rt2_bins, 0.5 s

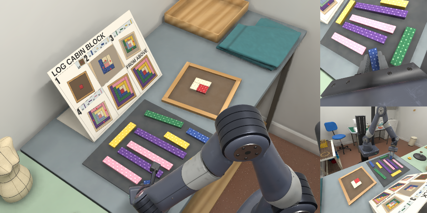R 429 176 28, 46 -45 -76, -70 -72 0, 26. Base. Camera 9 586 1083, 43 -49 -75, -76 -64 -2

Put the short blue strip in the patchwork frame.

0 132 101 147 132 125 120 255 128 128 128
